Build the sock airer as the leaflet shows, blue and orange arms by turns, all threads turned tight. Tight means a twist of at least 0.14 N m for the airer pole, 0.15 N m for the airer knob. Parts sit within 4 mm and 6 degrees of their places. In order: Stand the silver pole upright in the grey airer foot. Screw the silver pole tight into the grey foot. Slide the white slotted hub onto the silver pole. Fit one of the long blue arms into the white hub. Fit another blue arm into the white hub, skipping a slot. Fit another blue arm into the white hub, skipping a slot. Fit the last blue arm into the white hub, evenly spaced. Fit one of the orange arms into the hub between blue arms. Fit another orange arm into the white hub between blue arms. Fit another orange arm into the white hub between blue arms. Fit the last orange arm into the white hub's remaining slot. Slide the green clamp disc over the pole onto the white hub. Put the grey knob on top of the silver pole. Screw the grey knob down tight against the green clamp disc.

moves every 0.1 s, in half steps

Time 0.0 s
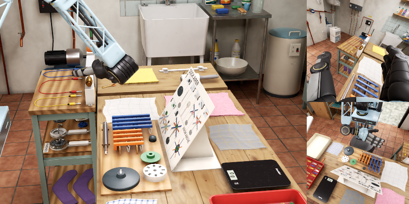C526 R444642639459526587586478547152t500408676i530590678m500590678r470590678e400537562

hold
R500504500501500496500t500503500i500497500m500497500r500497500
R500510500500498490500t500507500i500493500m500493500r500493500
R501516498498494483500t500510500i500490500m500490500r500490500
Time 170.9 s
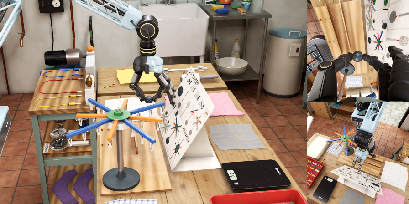C526 R494669626501600500600499500024t500475675i530594676m500522677r470595676e389555620

R492422481500412500500
R490424480499412502500
R490428477499412502500
R489432471500414500500e486460438
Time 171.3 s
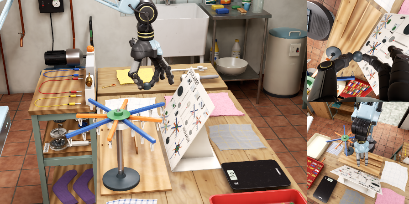C526 R492653622500600500579499562024t500475675i530594676m500522677r470595676e386544606

R487434464500414500500e483462441
R483440456497412500500e481464437
R481446450499412502500e481466434
R479456443499414502500e480468435
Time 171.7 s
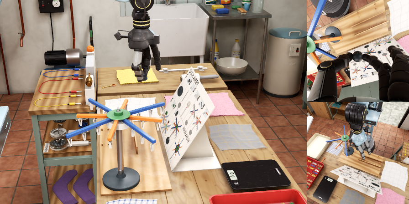C526 R488641612500600500525500597024t500475675i530594676m500522677r470595676e382536592

R477464439500416500500e478470437
R474476436500418500500
R472486432500420500500
R473494431499422502500
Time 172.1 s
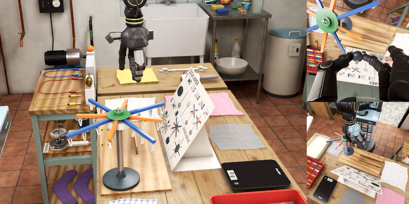C526 R482637598501600501465499594024t500475675i530594676m500522677r470595676e376530578

R475502429497422500500
R473508428498424499500
R471514426500426500500
R471518424499426502500
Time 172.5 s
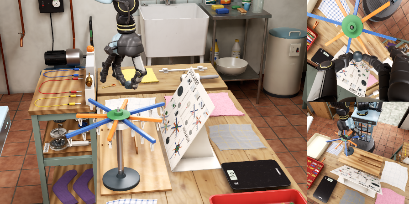C526 R476639582501600501420500560024t500475675i530594676m500522677r470595676e371526567

R469522420499428502500
R468522418500430500500
R470518431500446500500
R482512452498464499500
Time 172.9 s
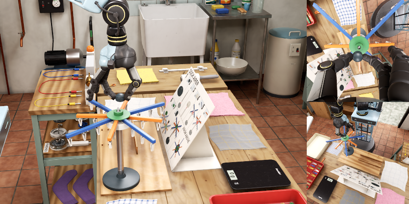C526 R470643567500600501402500518024t500475675i530594676m500522677r470595676e367525560

R491506475497482500500
hold
hold
hold
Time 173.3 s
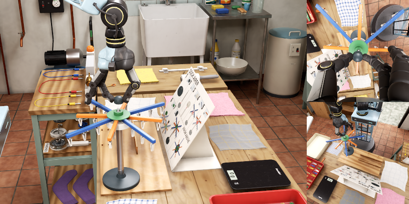C526 R469644565500600500401500513024t500475675i530594676m500522677r470595676e366524559

R499504502
R497508500
R497516500
R497520500e507502513
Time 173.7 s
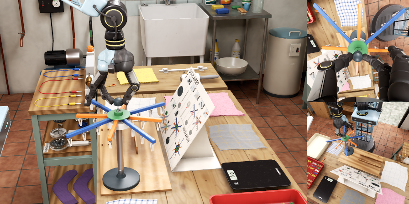C526 R469646565500600500401500514024t500475675i530594676m500522677r470595676e366524559

R497522500e507502513
R499518502
R501514498
R501512498
